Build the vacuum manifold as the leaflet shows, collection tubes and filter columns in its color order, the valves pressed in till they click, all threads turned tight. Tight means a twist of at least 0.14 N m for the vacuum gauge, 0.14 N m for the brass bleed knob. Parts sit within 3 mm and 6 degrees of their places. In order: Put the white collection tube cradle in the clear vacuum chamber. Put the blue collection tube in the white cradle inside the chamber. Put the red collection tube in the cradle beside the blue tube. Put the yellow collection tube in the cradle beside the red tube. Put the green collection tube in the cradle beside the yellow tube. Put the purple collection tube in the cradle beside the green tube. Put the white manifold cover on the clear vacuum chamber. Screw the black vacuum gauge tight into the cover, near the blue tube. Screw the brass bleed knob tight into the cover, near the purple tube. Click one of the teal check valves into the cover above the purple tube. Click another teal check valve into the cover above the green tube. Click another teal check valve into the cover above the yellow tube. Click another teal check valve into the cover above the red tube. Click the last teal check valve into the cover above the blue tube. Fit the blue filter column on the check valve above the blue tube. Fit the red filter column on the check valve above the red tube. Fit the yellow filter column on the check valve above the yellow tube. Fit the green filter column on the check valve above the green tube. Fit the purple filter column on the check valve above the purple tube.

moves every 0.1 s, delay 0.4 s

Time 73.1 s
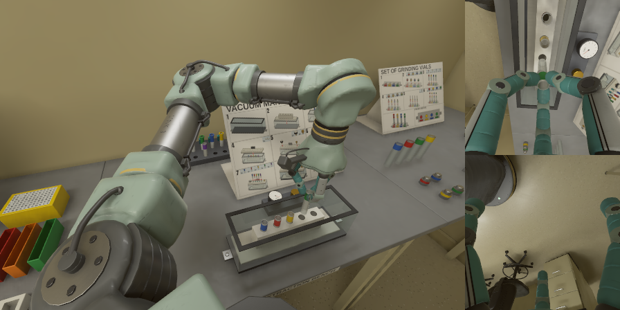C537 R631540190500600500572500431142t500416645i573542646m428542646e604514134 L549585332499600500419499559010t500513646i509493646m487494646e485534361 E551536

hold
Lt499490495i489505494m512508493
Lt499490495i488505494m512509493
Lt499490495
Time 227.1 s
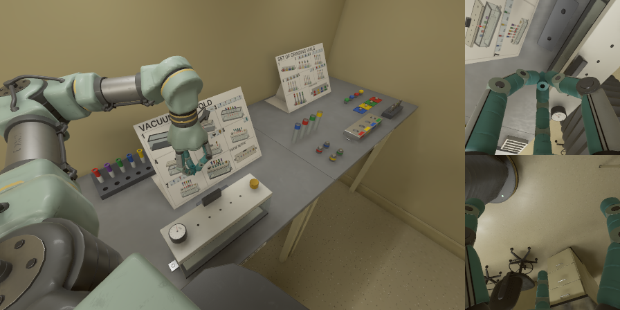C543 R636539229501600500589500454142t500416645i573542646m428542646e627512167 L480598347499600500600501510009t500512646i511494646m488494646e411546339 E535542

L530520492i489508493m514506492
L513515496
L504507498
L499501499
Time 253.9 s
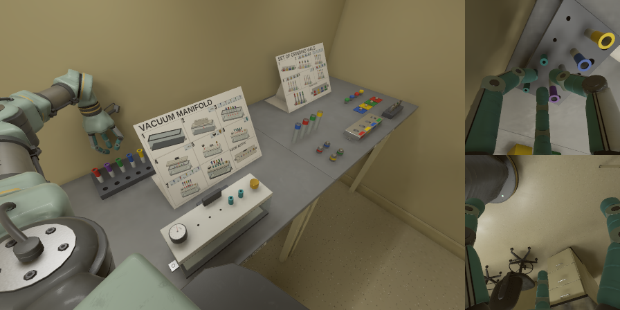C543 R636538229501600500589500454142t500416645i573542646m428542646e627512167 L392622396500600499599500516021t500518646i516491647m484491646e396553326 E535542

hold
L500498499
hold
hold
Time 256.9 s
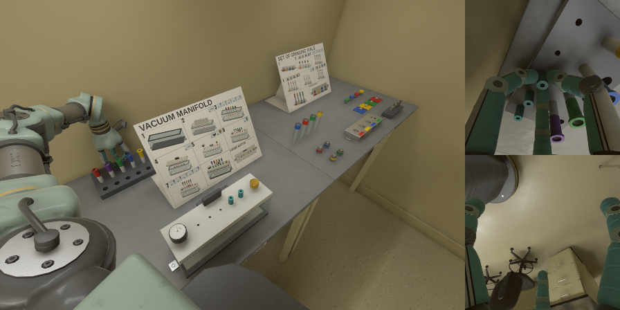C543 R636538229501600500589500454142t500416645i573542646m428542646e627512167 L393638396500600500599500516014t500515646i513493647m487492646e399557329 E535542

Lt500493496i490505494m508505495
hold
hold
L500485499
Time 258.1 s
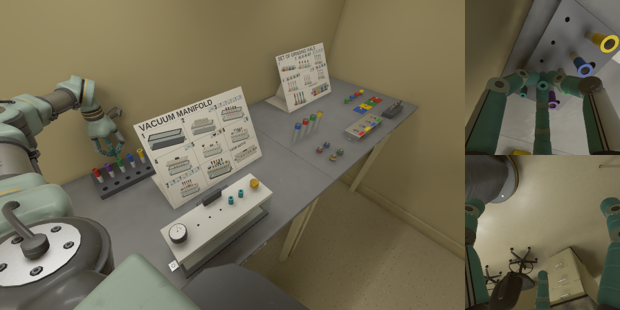C543 R636538229501600500589500454142t500416645i573542646m428542646e627512167 L393621395500600500599500516010t500514646i511494646m489493646e396553326 E535542

L534484448499511500500
L536492445499512500500
L537496444499512499500e483501470
L539497445499512499500e488503476
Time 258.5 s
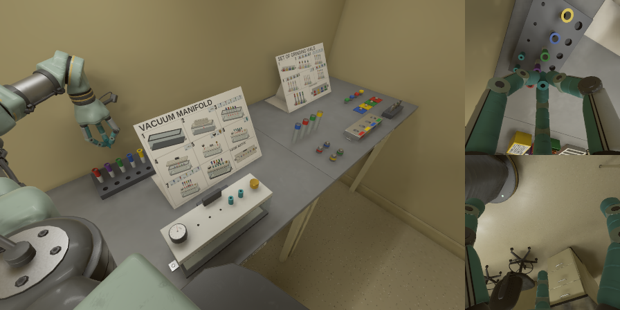C543 R636538229501600500589500454142t500416645i573542646m428542646e627512167 L400604385500600501600500508010t500513646i511494646m489493646e388549317 E535542

L541498448499512499500i487506493m510508494
L544498451499513499500
L547498454499513499500
L551498458499513499500e503502509
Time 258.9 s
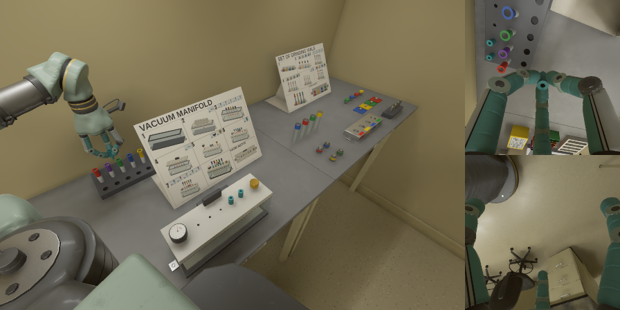C543 R637539229501600500589500454142t500416645i573542646m428542646e627512167 L412601366500600501600501494010t500513646i512495646m490493645e381548305 E535542

L554497462499513500500e508503520
L557497467499513499500e515503531
L559497471499513499500
L561498476499513499500
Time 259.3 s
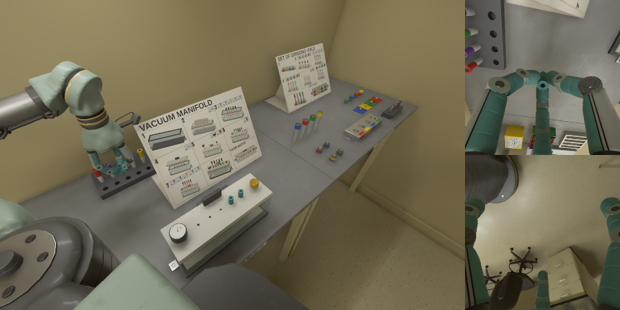C543 R637538229501600500589500454142t500416645i573542646m428542646e627512167 L427600350500600501598500479010t500513646i511495646m489494645e378549299 E535542

L562497481499513500500
L563497484499513500500
L564497487499512499500
L564498488500512499500e561495556
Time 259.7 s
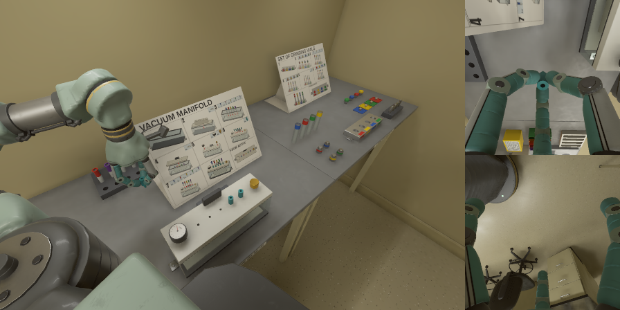C543 R637538229500600500589500454142t500416645i573542646m428542646e627512167 L448600338500600501593500464010t500513646i511495646m489494645e383550308 E535542

L563500489500512499500e565494551
L562506489500512499500
L558512490500511499500
L542520492500508499500
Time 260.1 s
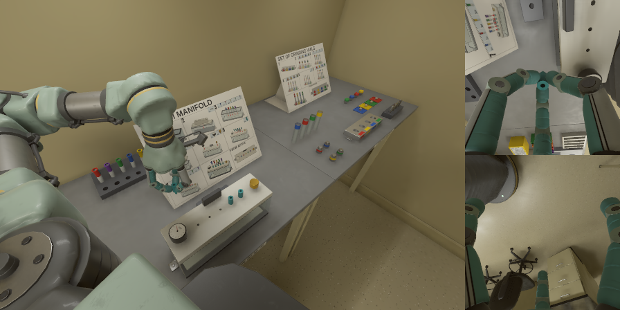C543 R637538229501600500589500454142t500416645i573542646m428542646e627512167 L470599333500600500586500449010t500513646i511495646m489494645e398548328 E535542

L525523494i486505493
L509518497500502499500
hold
hold
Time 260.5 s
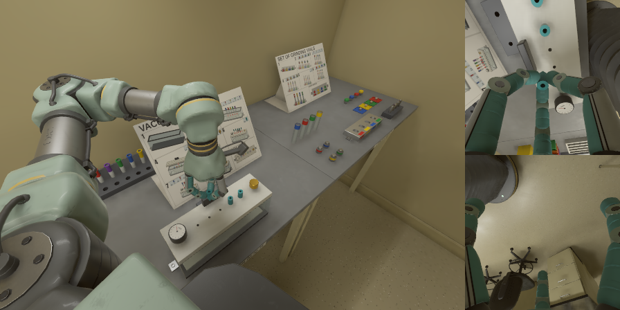C543 R636539229501600500589500454142t500416645i573542646m428542646e627512167 L492602329500600500578500438010t500513646i511495646m489494645e421548345 E535542

hold
hold
hold
hold
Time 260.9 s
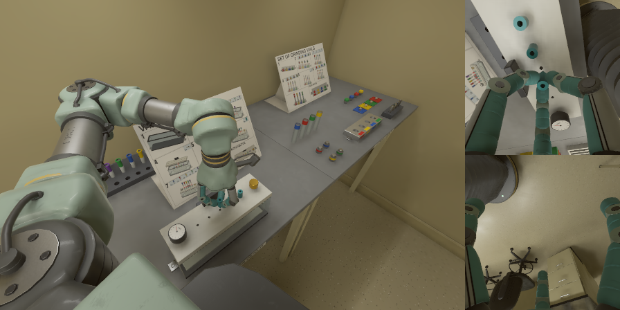C543 R636539229500600500589500454142t500416645i573542646m428542646e627512167 L496608328500600500576500435010t500513646i511494646m489494646e429551349 E535542

hold
hold
hold
hold
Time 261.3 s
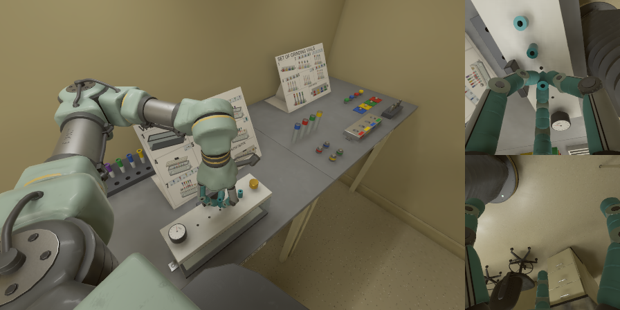C543 R636539229500600500589500454142t500416645i573542645m428542646e627512167 L496608328500600500576500435010t500513646i511494646m489494646e429551349 E535542

L498499500
Li487507493
hold
L499499500
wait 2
L499504500501500500500
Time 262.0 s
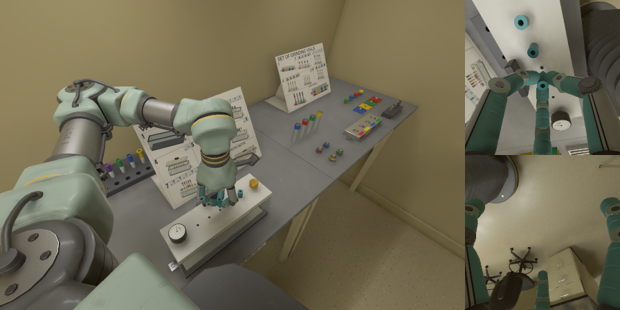C543 R636539229500600500589500454142t500416645i573542645m428542646e627512167 L496608328501600500576500435010t500513646i511494646m489494646e428551348 E535542

L498508500502500500500
L498510499
L499508499
L499507499
L499506500
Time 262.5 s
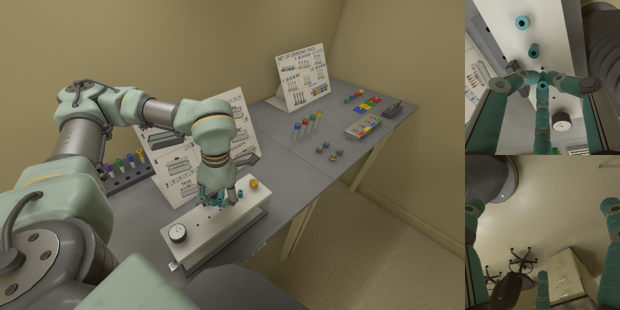C543 R636539229500600500589500454142t500416645i573542646m428542646e627512167 L496609329501600500576500435010t500513646i511494646m489494646e428551348 E535542

L499504500
hold
hold
hold
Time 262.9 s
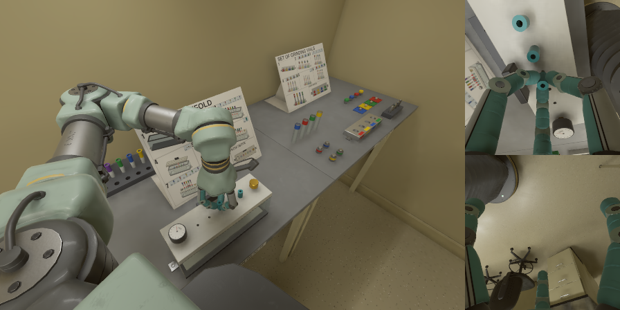C543 R636539229500600500589500454142t500416645i573542646m428542646e627512167 L496612329500600502576501435010t500513646i511494646m489494646e428553348 E535542

L499503499t500485492i481510487m517511489
L499505499t500481489i476513482m522514484
L499506499i475513482
L499507499m523514483
L498507500i476513483
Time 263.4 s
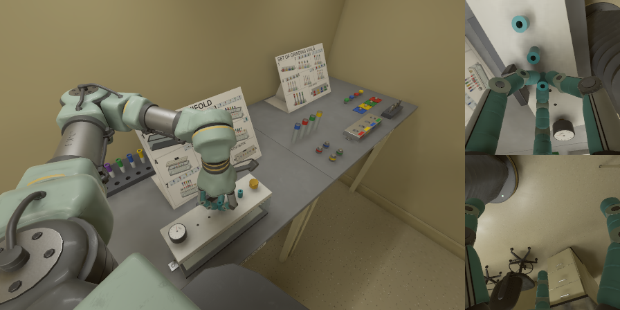C543 R636539229500600500589500454142t500416645i573542645m428542646e627512167 L496613329501600502576501435009t500513645i511494646m489494646e428554348 E535542

L498508500
L498509500500500500500
L498510499
Lm522514485
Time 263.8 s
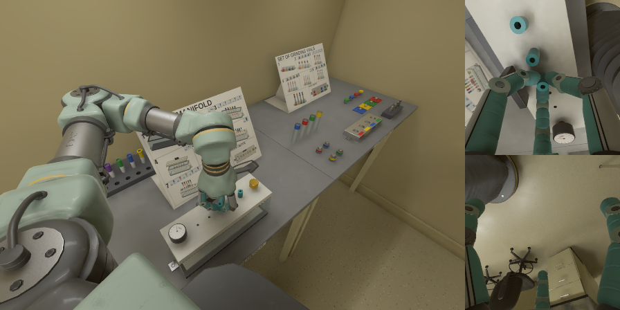C543 R636539229500600500589500454142t500416645i573542646m428542646e627512167 L496614329501600502576501435008t500512645i510494645m489494645e428554349 E535542

hold
hold
L498502500
L498499500
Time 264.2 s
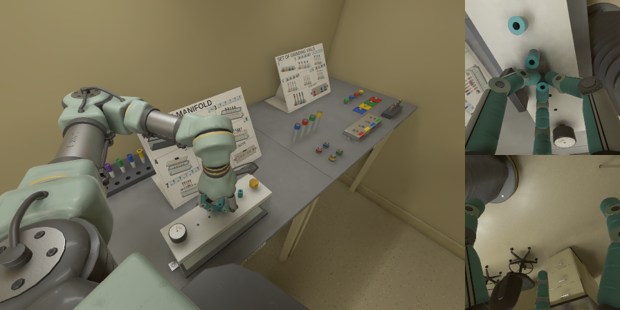C543 R636539229500600500589500454142t500416645i573542646m428542646e627512167 L496616329501600502576501435008t500512645i510494645m490494645e428555349 E535542

L498497500
L498497499
L498497499
hold
hold
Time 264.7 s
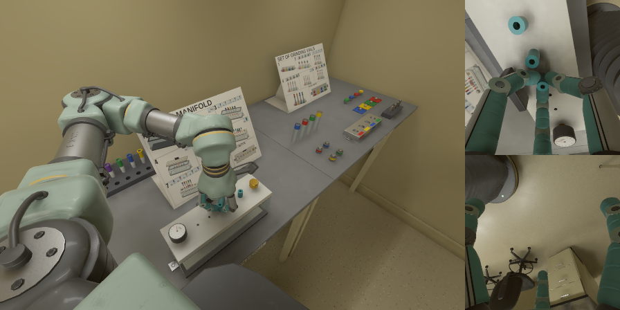C543 R636539229500600500589500454142t500416645i573542646m428542646e627512167 L496615329501600502576501435008t500512645i510494645m489494645e428555349 E535542

hold
hold
Lt500490495i487507492m512508493
Lt500501500i499500500m501500500
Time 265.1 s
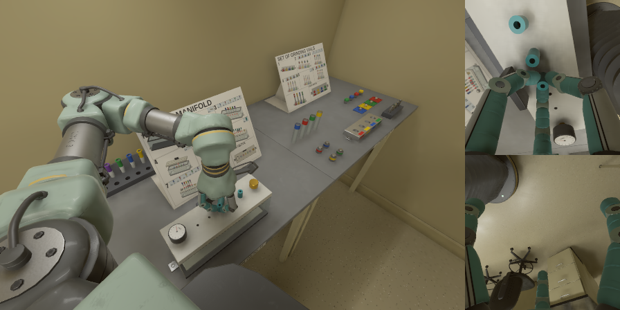C543 R636539229500600500589500454142t500416645i573542646m428542646e627512167 L496615329501600502576501435008t500513645i510494646m489494646e428555348 E535542

Lt500502500i501499500m499499500
Lt500502500i502499500m498499500
Lt500501499i501499499m498499499
hold
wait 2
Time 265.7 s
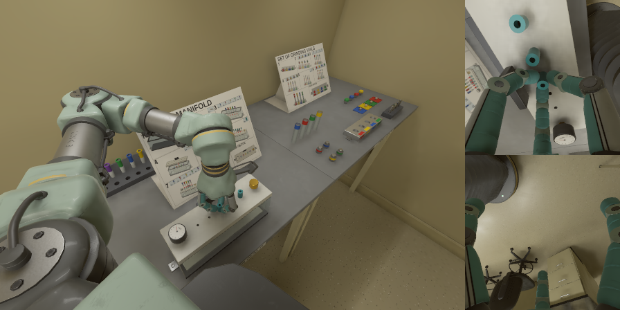C543 R636539229500600500589500454142t500416645i573542646m428542646e627512167 L496615329501600502576501435013t500515646i513493646m488493646e428555348 E535542

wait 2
L499491500
L499481500
L499470500499500500500
L499465499498500501500i501499500m499500500
L499467499t500501501i502499501m498499501
L499474499t500502501i502498501
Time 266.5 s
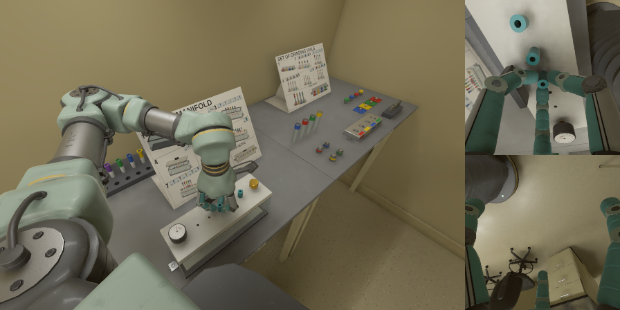C543 R636539229500600500589500454142t500416645i573542646m428542646e627512167 L496613329501600502576501435015t500516645i513493646m487492645e428554348 E535542

L499485499
Lt500501501
Lt500501501i501499500
Lm499499500
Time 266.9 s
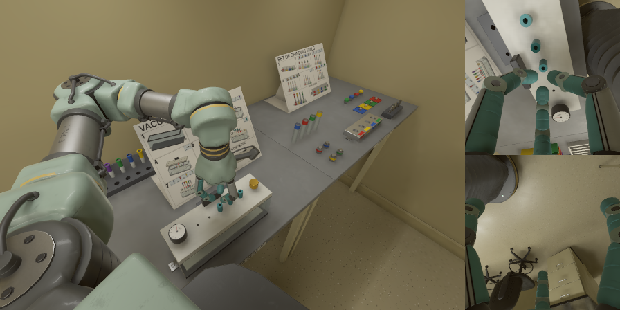C543 R636539229500600500589500454142t500416645i573542646m428542646e627512167 L495602329500600500576500435017t500516645i514492646m486492646e428549348 E535542

hold
B499500501
B490501507
B477503517
B467504525
B468503524
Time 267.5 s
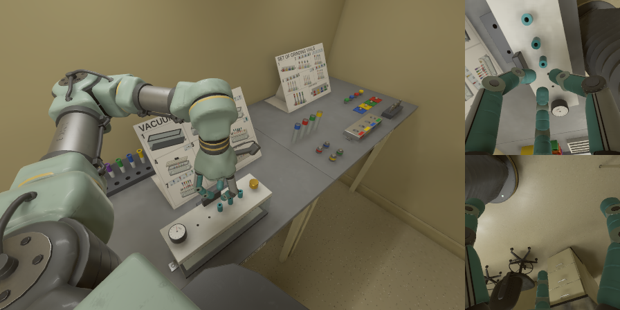C543 R636539229500600500589500454142t500416645i573542646m428542646e627512167 L495600329500600500576500435021t500518647i516491646m484491646e428547348 E535542

L495497497 B480502515
hold
hold
hold
